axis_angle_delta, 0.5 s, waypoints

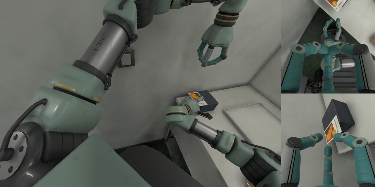R 588 69 138, 90 -14 -40, -34 32 -88, 27, tips 0 -22 147, 19 11 146, -19 11 146. L 580 108 361, 0 0 -100, 50 -87 0, 0, tips 0 9 133, 7 -2 134, -6 -3 134. Base. Head 39 46. Camera 90 52 624, 54 43 -72, 62 -78 0

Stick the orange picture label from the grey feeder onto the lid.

right position: 1.7 -0.7 -5.8; rotation: -0.82 -0.57 -0.10 9.8; thumb: 0.0 0.0 0.0; index: 0.0 0.0 0.0; middle: 0.0 0.0 0.0
left position: 0.0 0.0 0.0; thumb: 0.0 -0.3 -0.1; index: -0.6 0.2 -0.4; middle: 0.6 0.2 -0.3
base: 0.0 0.0 0.0
head: -0.1 0.0
